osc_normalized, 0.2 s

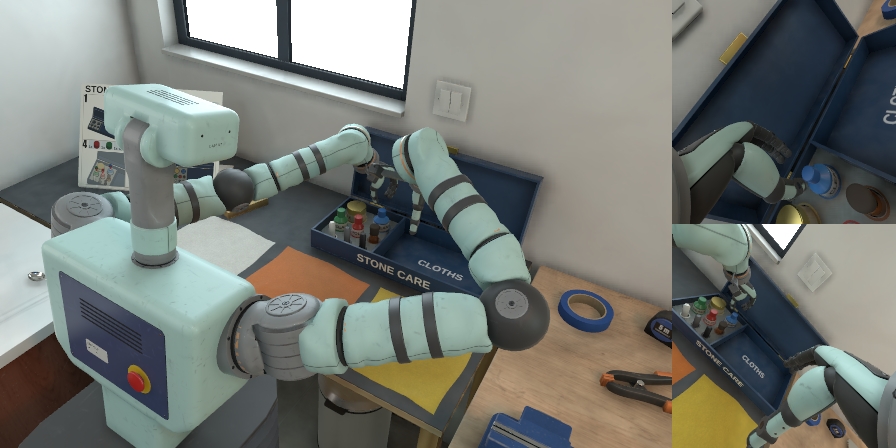R 460 -267 278, 0 1 -100, 100 0 0, 81, tips 13 -10 103, 18 89 104, 3 90 105. L 695 -62 128, 4 1 -100, -94 34 -3, 31, tips 13 -17 104, 17 -61 105, 4 -62 105. Base. Camera -350 -564 849, 70 43 -57, 54 -84 3

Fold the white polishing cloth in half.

[0.000, 0.023, -0.010, 0.000, 0.000, 0.000, -1.00, 0.000, 0.000, 0.000, 0.000, 0.000, 0.000, 0.000, 0.000, 0.000, -0.015, 0.014, 0.016, 0.000, 0.000, 0.000, 0.22, 0.000, 0.000, 0.000, 0.000, -0.006, 0.000, 0.000, 0.000, 0.000, 0.000, 0.000, 0.000]
